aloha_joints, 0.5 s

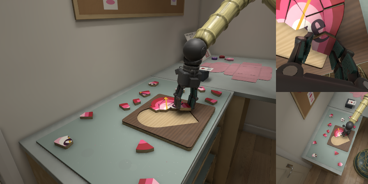R joints 141 36 41 128 112 53 121, 578 -122 66, 9 6 -99, -77 -62 -10, 51. Torso joints 520. Camera 409 546 417, 47 -78 -40, -86 -50 -4
[2.453, 0.623, 0.719, 2.242, 1.961, 0.926, 2.110, 0.46, 0.520]

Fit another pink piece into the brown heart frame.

[2.440, 0.617, 0.707, 2.242, 1.941, 0.910, 2.118, 0.37, 0.520]
